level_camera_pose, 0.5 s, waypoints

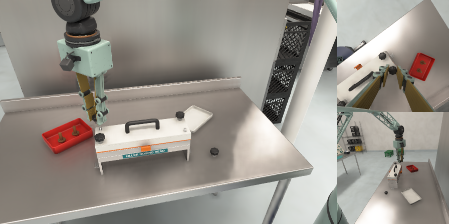R -224 465 648, -1 100 0, -85 -1 52, 30. Base. Camera 1505, 1 57 82, 100 -1 0
R444616412499600500415499552030 B500500500

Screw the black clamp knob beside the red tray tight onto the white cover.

R445620412500600500411500545000
